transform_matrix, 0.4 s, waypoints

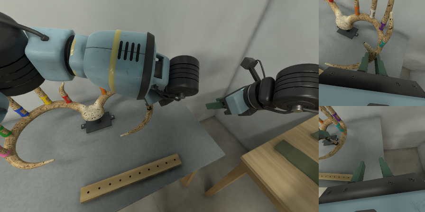R 511 -191 231, 57 36 -74, 53 -85 0, 41. L 549 35 227, 53 41 -74, 62 -79 0, 18. Base. Head 0 46. Camera 200 0 537, 70 0 -72, 0 -100 0
right matrix: 0.630 0.529 0.569 0.511 0.389 -0.849 0.358 -0.191 0.672 -0.004 -0.741 0.231; gripper: 0.041
left matrix: 0.581 0.616 0.532 0.549 0.457 -0.788 0.413 0.035 0.673 0.003 -0.739 0.227; gripper: 0.018
base: 0.000 0.000 0.000
head: -0.002 0.798

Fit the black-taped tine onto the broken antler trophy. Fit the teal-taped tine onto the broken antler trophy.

right matrix: 0.630 0.529 0.569 0.511 0.390 -0.849 0.358 -0.191 0.672 -0.004 -0.741 0.231
left matrix: 0.584 0.610 0.536 0.549 0.453 -0.793 0.408 0.035 0.674 0.004 -0.739 0.217; gripper: 0.001
